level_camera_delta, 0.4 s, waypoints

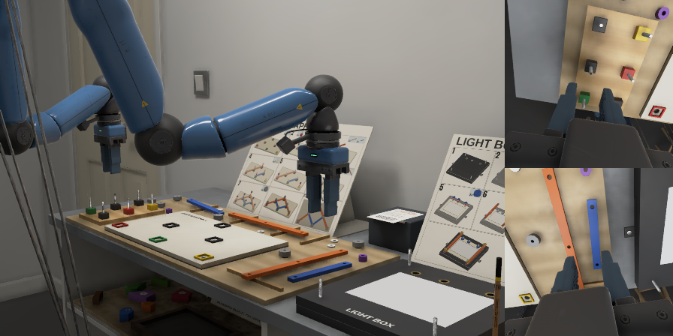R 135 277 1193, 0 100 0, 65 0 -76, 32. L -397 277 1710, 1 100 2, 65 1 -76, 32. Base. Camera 1248, 0 16 99, 100 1 0

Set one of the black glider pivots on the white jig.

R500538500500500500501 L503545501499500501500 B500500500
